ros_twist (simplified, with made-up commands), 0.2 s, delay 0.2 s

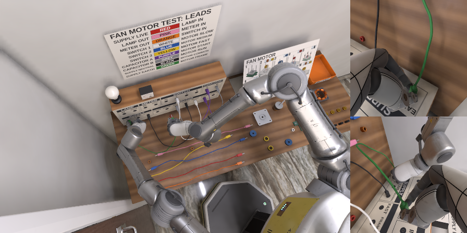R 702 -65 197, 63 -39 -67, 53 85 0, 1, tips 17 39 134, 17 63 136, 7 49 67, -11 47 60. L 904 62 65, 86 -2 -51, 41 64 65, 0, tips 17 -39 135, 18 -61 136, 7 -49 68, -12 -47 60. Base. Camera 480 173 1187, 22 -25 -94, -77 -64 -1

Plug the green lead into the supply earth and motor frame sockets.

right_twist: {linear: {x: 0.052, y: -0.033, z: -0.047}, angular: {x: 0.00, y: 0.00, z: 0.00}}
right_gripper: {position: 0.001}
right_thumb: {thumb_x: 0.000, thumb_y: 0.000, thumb_z: 0.000}
right_index: {index_x: 0.000, index_y: 0.000, index_z: 0.000}
right_middle: {middle_x: 0.000, middle_y: 0.000, middle_z: 0.000}
right_ring: {ring_x: 0.000, ring_y: 0.000, ring_z: 0.000}
left_twist: {linear: {x: -0.015, y: 0.005, z: 0.004}, angular: {x: 0.01, y: 0.02, z: 0.00}}
left_gripper: {position: 0.002}
left_thumb: {thumb_x: 0.000, thumb_y: 0.000, thumb_z: 0.000}
left_index: {index_x: 0.000, index_y: 0.000, index_z: 0.000}
left_middle: {middle_x: 0.000, middle_y: 0.000, middle_z: 0.000}
left_ring: {ring_x: 0.000, ring_y: 0.000, ring_z: 0.000}
cmd_vel: {linear: {x: 0.002, y: -0.001}, angular: {z: 0.00}}
